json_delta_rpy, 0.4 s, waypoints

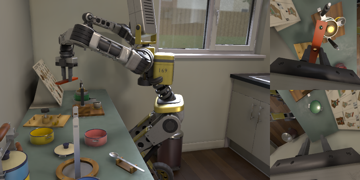R 459 -220 343, 0 0 -100, 99 13 0, 36. L 453 152 203, 0 0 -100, -98 20 0, 27. Base. Camera -85 1312 465, 13 -96 -25, -99 -14 3

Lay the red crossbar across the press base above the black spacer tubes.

{"right": {"position": {"x": -0.1, "y": -0.1, "z": 0.0}}, "left": {"position": {"x": -48.2, "y": -47.1, "z": 28.0}, "rotation": {"roll": 0.3, "pitch": 0.3, "yaw": 24.9}, "grip": 0.16}}
